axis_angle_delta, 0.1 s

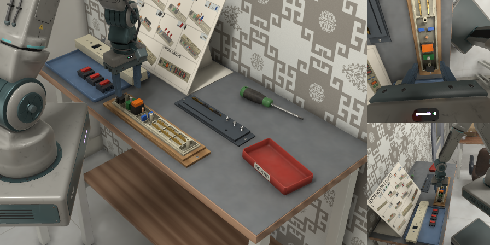R 258 344 78, 0 0 -100, -75 -66 0, 54. Base. Camera 434 -976 951, -1 80 -60, 100 1 -1

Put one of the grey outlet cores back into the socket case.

position: -3.5 4.1 0.1; rotation: 0.87 0.48 0.02 0.2
base: 0.0 0.0 0.0
